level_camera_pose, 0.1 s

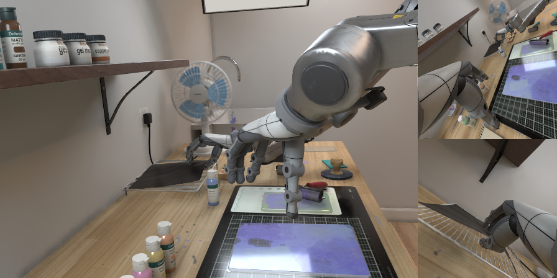R -66 341 1192, -61 79 8, -78 -62 11, 25, tips 15 30 134, 25 71 136, 7 71 136, -11 71 131. L 79 204 542, -9 99 14, 50 17 -85, 104, tips 9 10 133, 24 -108 136, 7 -112 136, -11 -113 131. Camera 406, -1 21 98, 100 7 0
R483585548439579508422438511025t500500500i500500500m500500500r500500500 L520551385491599514550517415104t500500500i500500500m500500500r500500500

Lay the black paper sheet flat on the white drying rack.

R488585547439579508422438511026i500501501 Li500496498
